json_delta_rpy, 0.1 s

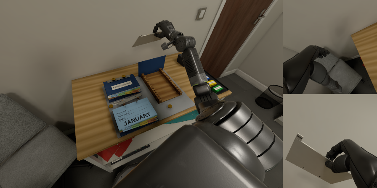R 562 -556 372, 81 -11 -57, 56 -7 82, 0, tips 15 41 124, 23 53 125, 6 53 125, -10 42 56, -22 42 51. L 525 172 441, 0 0 -100, -100 0 0, 96, tips 15 12 123, 21 -106 124, 4 -106 125, -13 -107 122, -28 -104 102. Base. Head -38 50. Camera 54 -49 662, 50 -39 -77, -62 -79 0

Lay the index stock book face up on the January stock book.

{"right": {"position": {"x": -8.1, "y": 14.7, "z": -3.1}, "rotation": {"roll": -0.3, "pitch": -3.9, "yaw": -0.2}}}
